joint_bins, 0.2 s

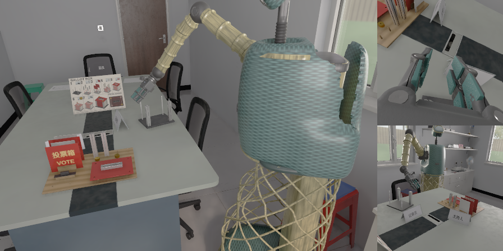R joints 129 23 -8 89 -108 39 -127, 899 -397 233, 55 51 -66, 67 -74 0, 41. Torso joints 681. Base. Camera 115 1123 780, 25 -88 -41, -97 -26 -3

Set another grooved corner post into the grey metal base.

128 115 137 129 141 115 135 93 128 128 128 128
